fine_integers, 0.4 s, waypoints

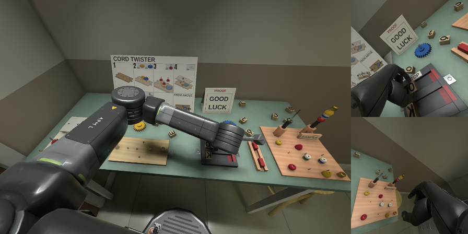R 393 -413 267, 5 -20 -98, 89 -44 14, 23, tips 15 20 124, 16 73 125, 6 43 74, -10 41 66, -22 39 59. L 416 -64 33, -1 0 -100, -98 -18 1, 19, tips 16 -24 124, 16 -71 125, 6 -45 63, -10 -43 56, -22 -42 51. Base. Head 14 45. Camera 85 17 524, 66 18 -73, 25 -97 -1
39346,-41341,26665,25028,15357,-896,2347,1494,1993,12406,1554,7350,12532,586,4329,7412,-997,4051,6568,-2153,3882,5947,41627,-6433,3347,24089,-20105,-78,1863,1645,-2447,12431,1645,-7119,12535,635,-4501,6303,-1009,-4342,5566,-2194,-4171,5104,0,0,0,2484,7844

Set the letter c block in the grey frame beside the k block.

49307,-40805,26015,21822,15643,-1338,2355,1505,1969,12408,1547,7271,12528,582,4344,7438,-1001,4067,6570,-2131,3880,5950,41657,-6213,6320,24000,-20198,-93,2301,1590,-1995,12430,1542,-7336,12533,635,-4285,7091,-1007,-4128,6086,-2198,-4062,5413,0,4,0,2460,7844
